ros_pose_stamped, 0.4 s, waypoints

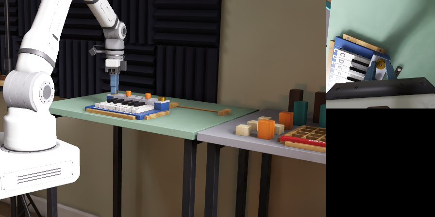R 525 239 841, 0 0 -100, 75 66 -1, 24. Base. Camera -552 -1255 1119, 65 73 -18, 75 -66 3
pose: {position: {x: 0.5254, y: 0.2385, z: 0.8411}, orientation: {x: -0.411, y: -0.911, z: 0.002, w: 0.002}}
gripper: {position: 0.0236}
base: {forward: 0.0000, left: 0.0000, turn_left: 0.000}

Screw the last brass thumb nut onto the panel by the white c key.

pose: {position: {x: 0.5264, y: 0.2390, z: 0.8408}, orientation: {x: -0.781, y: -0.625, z: 0.004, w: -0.002}}
gripper: {position: 0.0196}
